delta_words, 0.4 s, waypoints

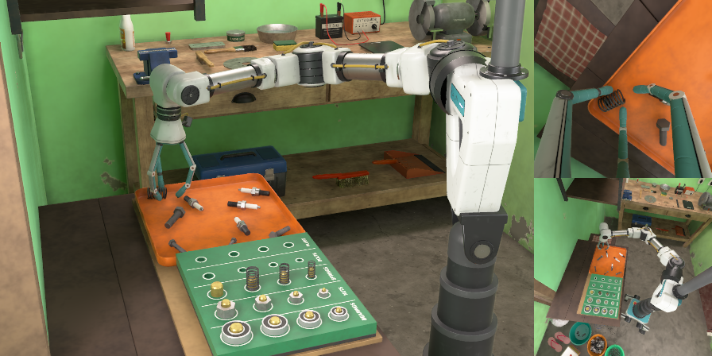R -260 791 1654, -9 100 0, 50 5 -86, 46, tips 0 -29 199, 25 15 200, -25 15 200. Base. Camera 825, 0 41 91, 100 1 0

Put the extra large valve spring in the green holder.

R down 1 tipaway 0 close 12t500508500i493496500m507496500 B500500500
